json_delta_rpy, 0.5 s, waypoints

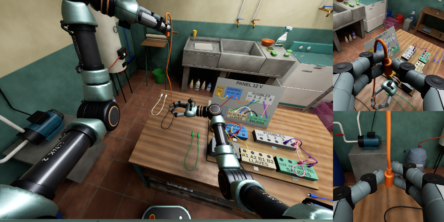R 621 -31 225, 32 92 -22, 95 -32 5, 7, tips 0 -13 145, 12 9 147, -12 13 146. L 584 5 639, 28 -87 -40, -94 -33 6, 6, tips 0 11 145, 12 -10 146, -12 -13 147. Base. Head 0 48. Camera 134 0 747, 67 0 -74, 0 -100 0

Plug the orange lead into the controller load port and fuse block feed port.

{"right": {"position": {"x": -0.3, "y": 0.0, "z": 0.0}, "grip": 0.00, "thumb": {"thumb_x": 0.0, "thumb_y": 7.0, "thumb_z": -2.5}, "index": {"index_x": 0.0, "index_y": -4.5, "index_z": -2.5}, "middle": {"middle_x": 0.0, "middle_y": -5.5, "middle_z": -2.0}}, "left": {"position": {"x": -0.1, "y": 0.0, "z": 0.1}, "grip": 0.00, "thumb": {"thumb_x": 0.0, "thumb_y": -10.3, "thumb_z": -4.9}, "index": {"index_x": 0.0, "index_y": 7.3, "index_z": -3.1}, "middle": {"middle_x": 0.0, "middle_y": 8.0, "middle_z": -2.7}}, "base": {"forward": -0.1, "left": -0.1, "turn_left": 0.0}}
